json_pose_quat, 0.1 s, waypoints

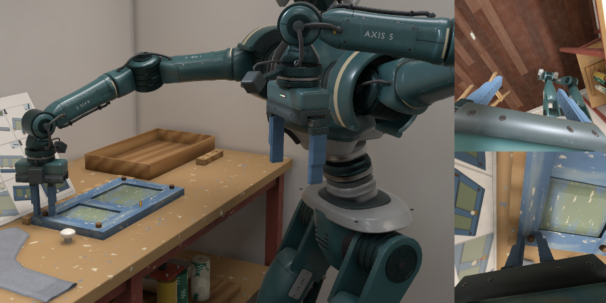R 593 -310 35, 0 0 -100, -89 46 0, 25. L 310 379 304, 0 0 -100, 0 -100 0, 110. Base. Camera 788 1229 583, -38 -89 -26, -92 39 1
{"right": {"position": [0.593, -0.310, 0.035], "rotation": [0.002, 0.517, -0.856, -0.002], "gripper": 0.025}, "left": {"position": [0.310, 0.379, 0.304], "rotation": [0.000, -1.000, 0.000, 0.000], "gripper": 0.110}, "base": [0.000, 0.000, 0.000]}

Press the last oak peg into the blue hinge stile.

{"right": {"position": [0.592, -0.309, 0.036], "rotation": [-0.001, 0.517, -0.856, 0.003], "gripper": 0.028}, "left": {"position": [0.310, 0.379, 0.303]}, "base": [0.000, 0.000, 0.001]}
